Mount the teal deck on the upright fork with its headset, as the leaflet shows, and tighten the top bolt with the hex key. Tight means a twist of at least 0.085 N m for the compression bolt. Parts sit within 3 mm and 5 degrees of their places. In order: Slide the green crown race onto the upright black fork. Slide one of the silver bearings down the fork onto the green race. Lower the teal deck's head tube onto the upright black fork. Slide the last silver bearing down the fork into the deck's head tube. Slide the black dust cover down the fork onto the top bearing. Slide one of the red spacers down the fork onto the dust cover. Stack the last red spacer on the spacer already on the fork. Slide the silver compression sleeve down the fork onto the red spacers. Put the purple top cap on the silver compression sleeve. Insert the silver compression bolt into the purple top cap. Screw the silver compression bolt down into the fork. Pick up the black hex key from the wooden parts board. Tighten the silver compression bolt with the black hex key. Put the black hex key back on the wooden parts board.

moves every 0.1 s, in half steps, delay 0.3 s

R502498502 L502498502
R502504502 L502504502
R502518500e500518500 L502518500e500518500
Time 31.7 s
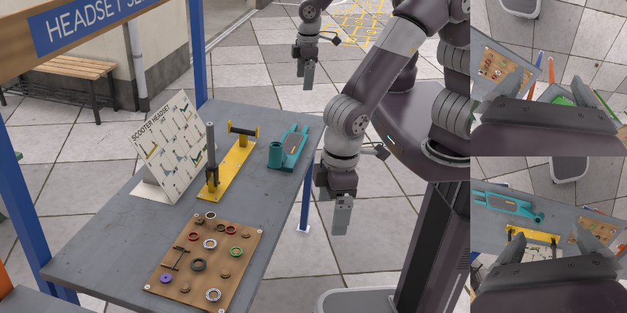C534 R554639568499600499506499400094e601531558 L548645415501600500507500400094e591539440

R502536500e500536500 L502534500e500536500
R502548500e498546500 L502546502e500546500
R502550502e494546501 L502550502e496546499
R502546502e498544500 L502546502e498544498
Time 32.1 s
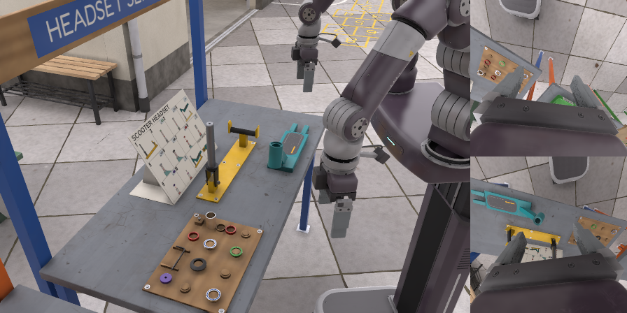C534 R554643568500600499506499400094e601535558 L548649415501600500507500400094e591543440

R502538502e504542499 L502538500e502542502
R502526500e512538496 L502526500e509536505
hold
hold
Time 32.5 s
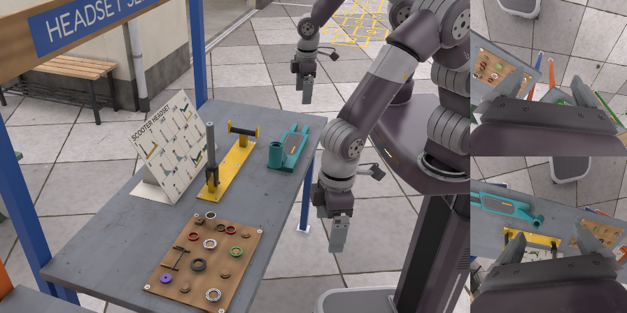C534 R554653568500600499506499400094e600544559 L548659416501600500507500400094e591552440

hold
hold
hold
B501500498
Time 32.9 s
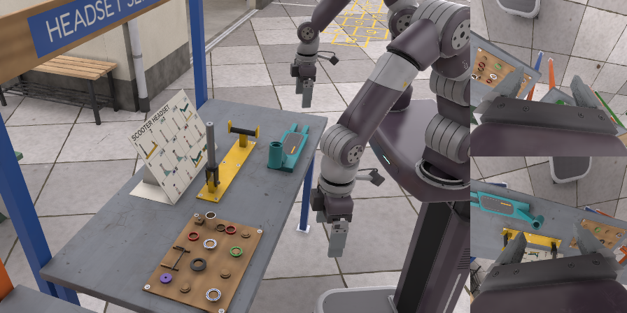C534 R554654568499600499506499400094e601547558 L548660415501600500507500400094e591555440

B505499491
B513497479
B521495465
B529494452
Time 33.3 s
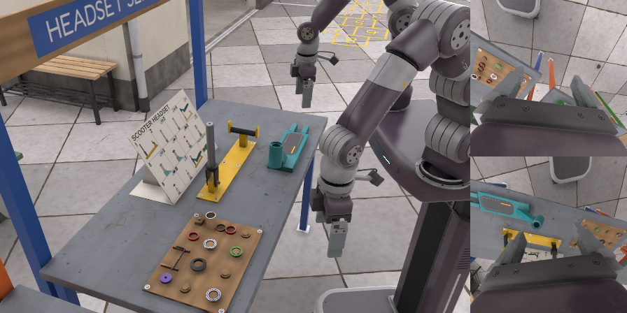C534 R554654569499600499505499400094e601547559 L547660416500600500506500400094e590555441

B535492441
B540491432
B543489426
B545489423
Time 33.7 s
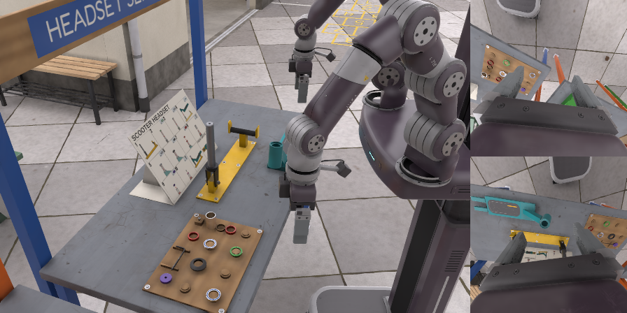C534 R551654581499600500492499400094e597547565 L525661431500600500493500400094e570555449

B546488423
B545489424
B542489429
B537491436
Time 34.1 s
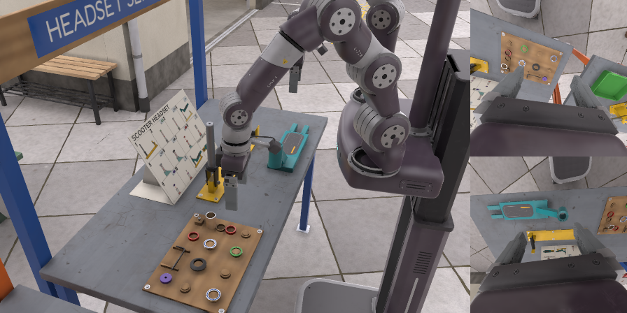C534 R550654602499600500471499404094e592547576 L491661461501600500471500404094e541555469

B531493446
B525495457
B518496470
B509498484
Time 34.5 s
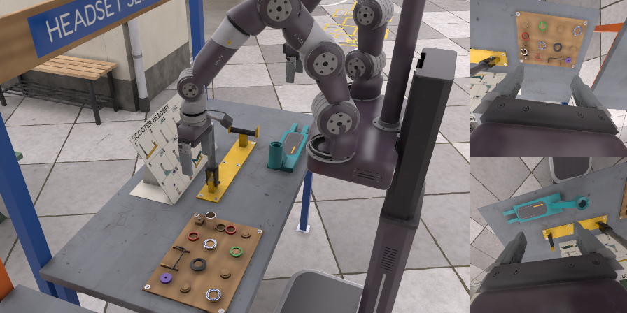C534 R553655621499600499453499412094e590547587 L469661494501600500454500411094e519555492

hold
hold
hold
hold
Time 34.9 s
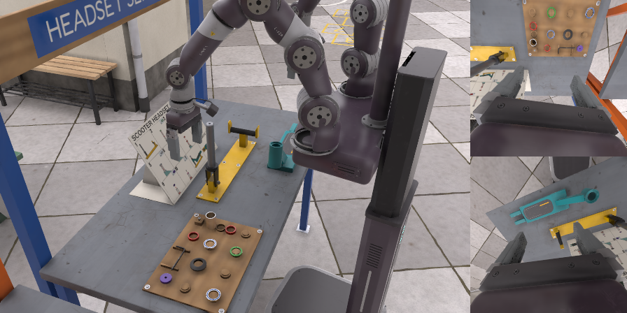C534 R555655626499600499448499414094e590547590 L464661504501600500448500414094e514555499

hold
hold
hold
hold
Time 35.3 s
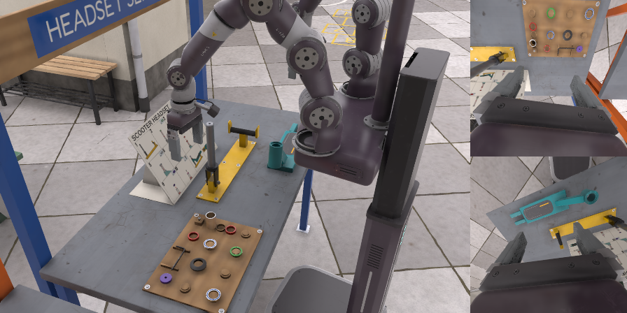C534 R556654625499600500448499414094e589547590 L464661503501600500449500414094e514555499

R504500499500498500500 L506502497502496500497
R506512511502488500500 L513520494508478501500
R510528525506476501500 L523542492516456500492
R515546542510466500500 L531562489522438499500
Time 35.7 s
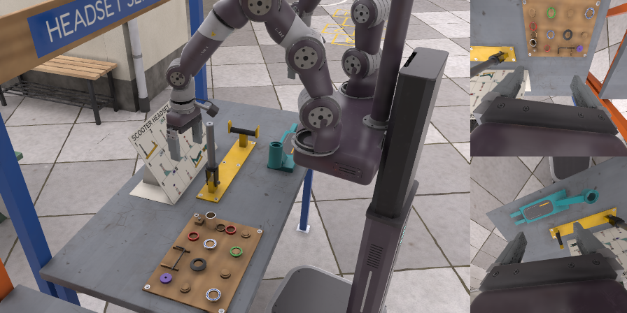C534 R556655625499600500449499414094e589547590 L464661503501600500449501414094e514555499

R518560554512460498500 L536572486528426496496
R520566562514456496500 L540576484529420493500
R522570563513454494500 L540576484531420491496
R524570565515454492500 L540576482530420487500
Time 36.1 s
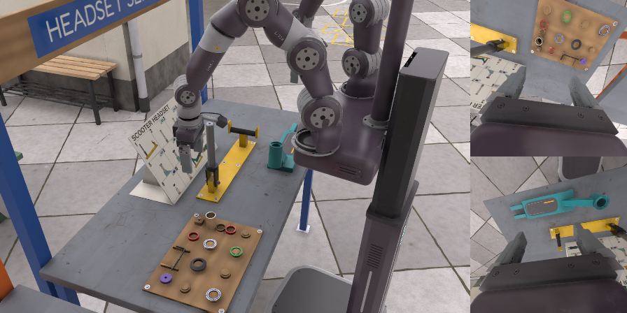C534 R558664634499600505469505405094e585550598 L470673501499599515488515402082e510559494

R524570565515452490500 L538574482532422483495
R524568565514450488500 L540574484533424481500
R524568565514450486500 L538574484533424479496
R523568567514450484500 L538574482534424474500
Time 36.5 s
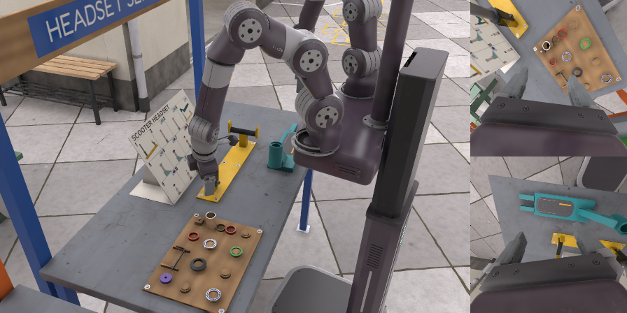C534 R562679647501599514502514401094e579560612 L478689498494593535545534417073e503570483

R523568567513448482500 L538572482536426472495
R523566567513448480500 L538572482536428472500
R524566565511448478500 L536572482538430470496
R524566565510448476500 L535572480539432466500
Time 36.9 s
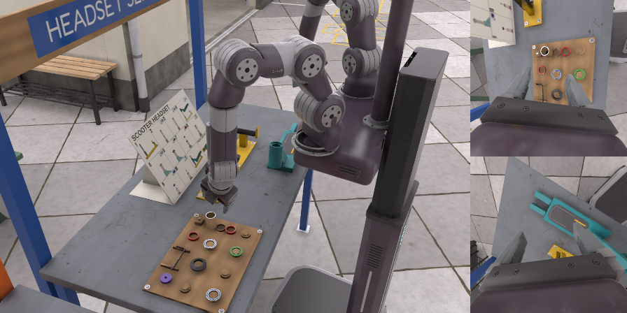C534 R566694660505597523539519410094e577574623 L486705495486584553586537464064e500588467

R525566567508448474500 L536572482541436465497
R522564565508448472500 L532572483538444468500
R520560562506450473500 L526570488532454473500
R516550552505458477500 L517560491518474483500
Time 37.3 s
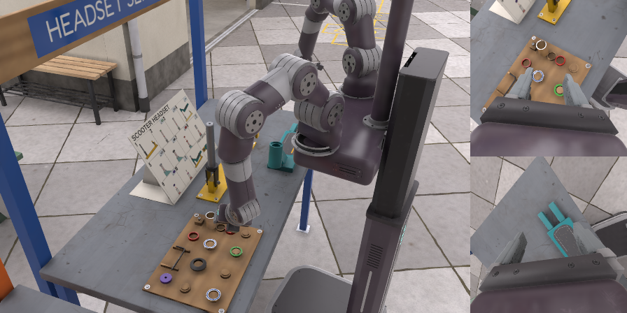C534 R571708674510594531572514432094e577591630 L493721491475571566597517518057e503611448

R514538540503466483500 L508548497
R508524527504478489500 L502532500
R504514516503486493500 L502518498498500500500
R503504508 L502508498
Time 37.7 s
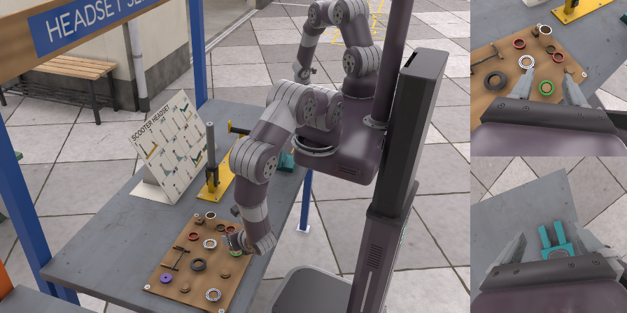C534 R574720684515592537591503458094e577604636 L496733490469564571592499540057e508628441

hold
hold
hold
hold
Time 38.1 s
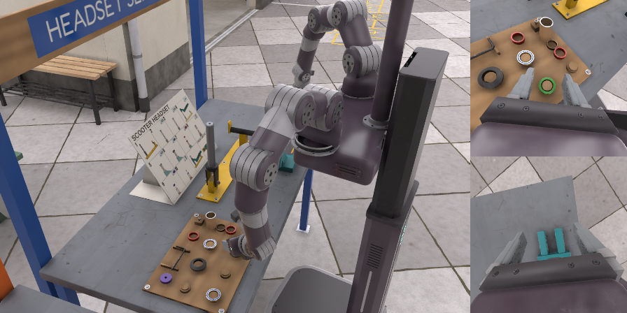C534 R575722686515591539593500464094e578606636 L496736490469564570592500540057e509631441

hold
hold
L502496500
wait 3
L502514500
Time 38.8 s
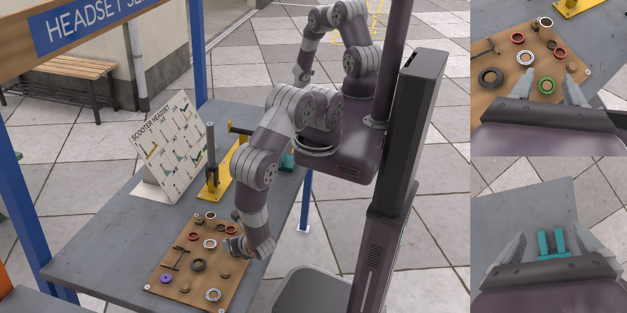C534 R575722686515591539593501464094e578606636 L496736490469564570592500540057e509630441

L504528501
L504532501
L502528500
L502520500
L502512500500500500492
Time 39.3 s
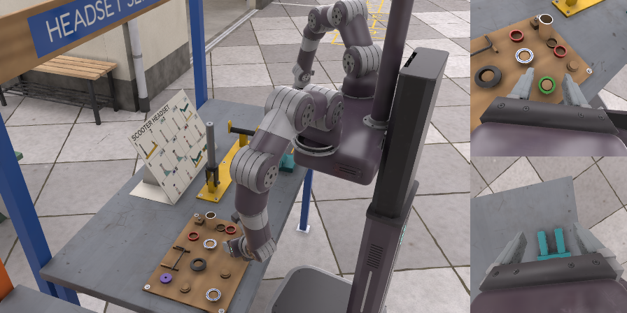C534 R575722686515591539593501464094e578606636 L497740490470564570592500540057e509635441

L502506500
L502504500
hold
hold
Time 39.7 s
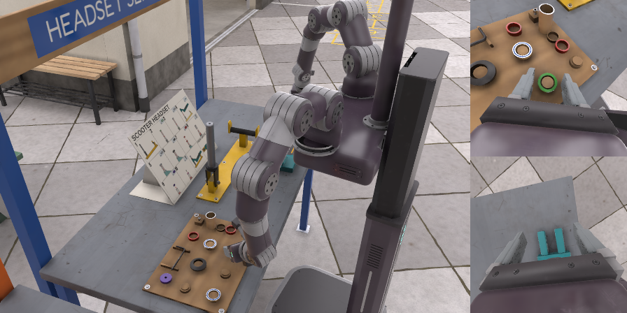C534 R575722686515591539593501464094e578606636 L497744490469564571592500540049e509638441

L500498500500500500479
hold
hold
L502498500
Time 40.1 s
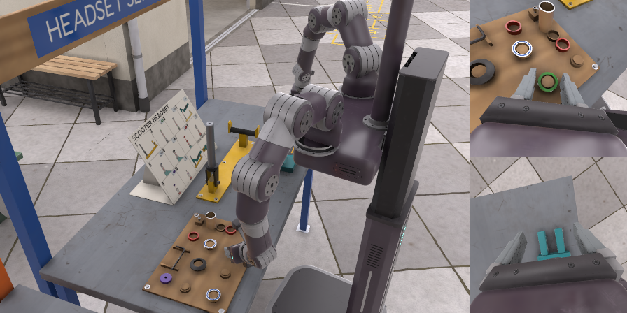C534 R575722686515591539593501464094e578606636 L497744490470564570592500540038e509639441

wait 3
L500478502
L499456508
L496440527498506500500
L491434548498514498500
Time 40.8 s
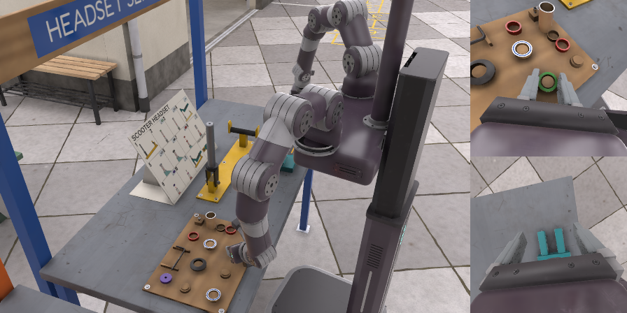C534 R575722686515591539593501464094e578606636 L497744490470564570592499540037e509637441

L486426565498518498500
L485422575498518498500
L484420579498516500500
L484420577500516500500
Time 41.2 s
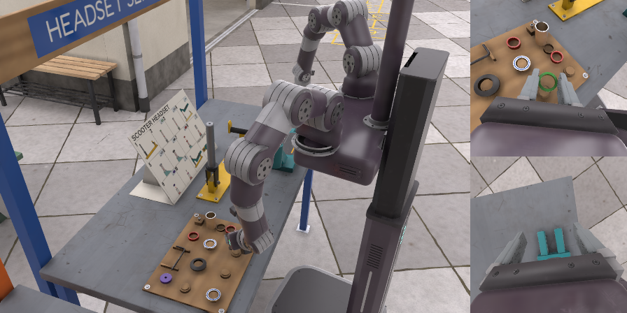C534 R575722686515591539593501464094e578606636 L496731497474566571594499535037e501623449

L484418577500514500500
L484418577500512502500
L484418577502510502500
L484418577502508502500
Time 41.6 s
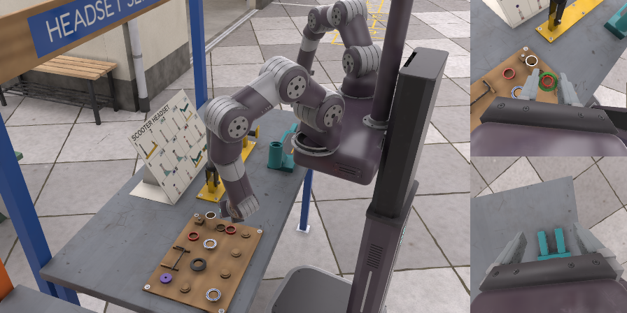C534 R575722686515591539593500464094e578606636 L492715512483568571597499524037e492605469

L482418578
L482418578504504501500
L479416576
L479416576
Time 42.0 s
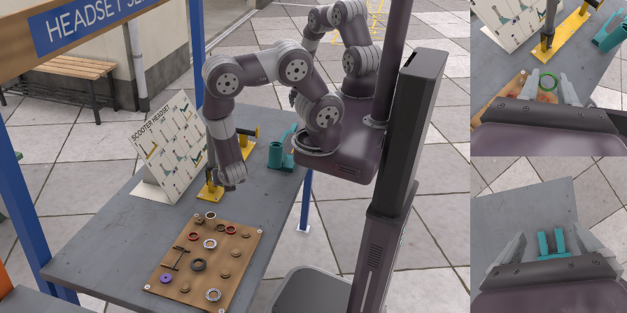C534 R575722686515591539593500464094e578606636 L488699528487569571598500517037e493588488

L479416576506500501500
L479418576506498501500
L479418576508496501500
L479424576508496501500
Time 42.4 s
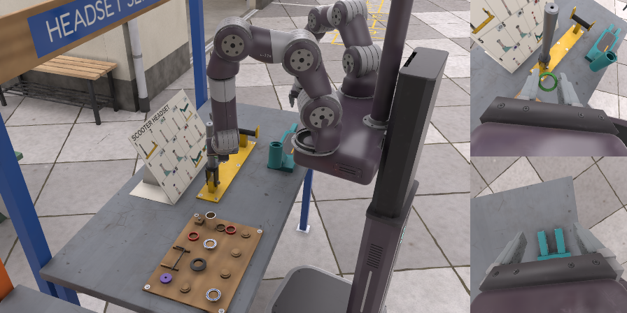C534 R575722686515591539593501464094e578606636 L484682544488568572599501516037e502573502

L479450576
R500498498e500500498 L481478574504498499500e501496542
L483500559
L486510541
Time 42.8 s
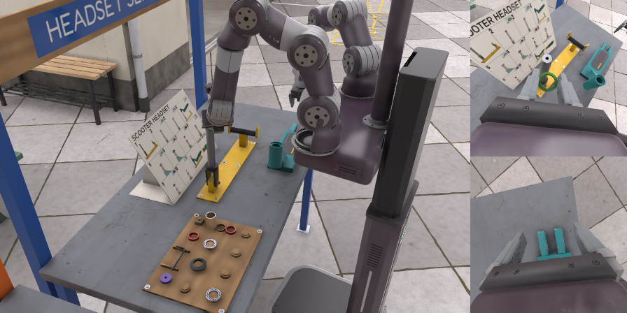C534 R575722686515591539593501464094e578606636 L479667560486565575598500519037e510564510

L493514521
L497510507
L500506498
hold
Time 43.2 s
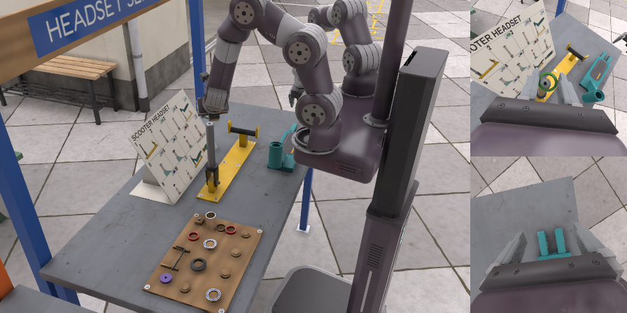C534 R574722687515591539593500464094e578606636 L476667572486564575598500519037e508566517

hold
hold
hold
L502498498
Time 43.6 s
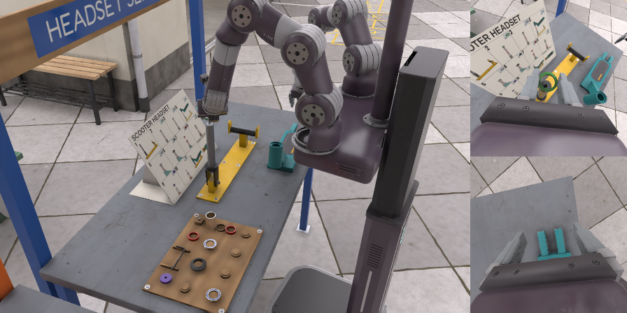C534 R575722686515591539593501464094e578606636 L476669573485564575598500520037e508567517

L501498496
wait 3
L501504494
L501510492
L501512492
L501512494
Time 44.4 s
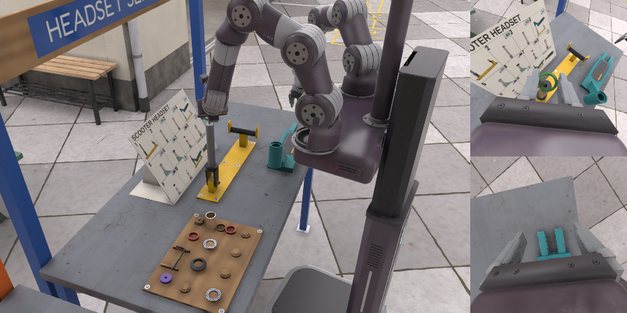C534 R575722686515591539593501464094e578606636 L476669572485564575598500519037e507567517

L501510496
L502506498
L502502498
hold
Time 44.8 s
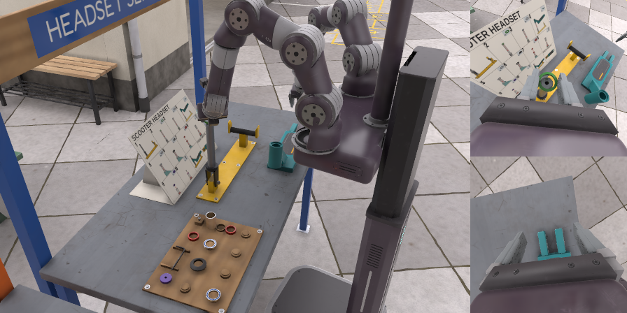C534 R575722686515591539593501464094e578606636 L476672571485564575598500519037e506569517

hold
L500502498
L500508498
L500512498
L502516498
